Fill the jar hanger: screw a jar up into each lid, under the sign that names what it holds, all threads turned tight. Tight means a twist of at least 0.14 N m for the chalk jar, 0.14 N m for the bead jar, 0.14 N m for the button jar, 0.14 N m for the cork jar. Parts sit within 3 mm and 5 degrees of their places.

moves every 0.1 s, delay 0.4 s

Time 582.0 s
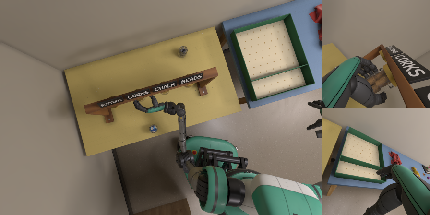C586 R672724256500600500514500599096t515488623i521606624m504606625r487607622l472604602e727721189 L472740282429491570570500571050t516485624i522420625m504420626r488420622l473422609e533787193

L497500498500517499500t500506500i500495500m500495500r500494500l500493500
L496500497500526500500t499507500i500494500m500494500r500494500l500493500
L495500496500532501500i499496500m500496500r500496500e475499445
L495499496501535500500t499503500e467491440
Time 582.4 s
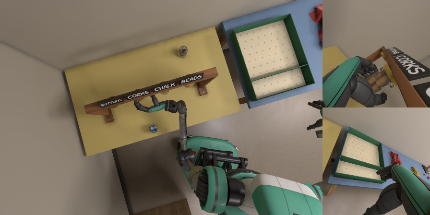C586 R672724256500600500514500599096t515488623i521606624m504606625r487607622l472604602e727721189 L472741282427492568568500573054t517487625i522418625m504418626r488418622l473420609e534786196

L496498497501535500500l500499500e462482441
L496498498500535500500l500498500e457471444
L495499499500535501500l500498500e451458447
L494498499500535501500
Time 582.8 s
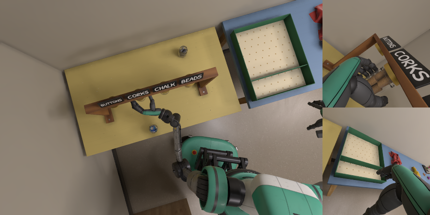C586 R672724256500600500514500599096t515488623i521606624m504606625r487607622l472604602e727721189 L471741282459492591591500541066t516494625i521412626m504412626r488412622l473412609e528788180

L494498500500535500500
L495497501500533500500
L495497501500528500500t499498500i500502500m500503500r500503500l500503500
L497498501500520500500t499492500i500508500m500508500r500508500l500505500
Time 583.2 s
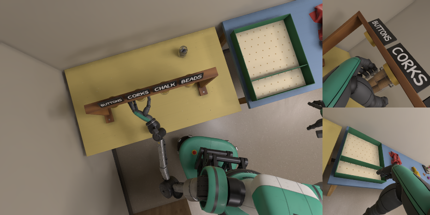C586 R672724256500600500514500599096t515488623i521606624m504606625r487607622l472604602e727721189 L472741282510492599600501490067t516495625i521412625m504412626r488412622l473410609e510776156

L499499501500513500500t500498500i500501500m500501499r500506500
L499500501500506500500t501487499i500506500m500503499r500505500l500504500
Lt500498500i500504500m500505500r500503500l500504500
L500500499t500496500m500505500r500504500l500504500
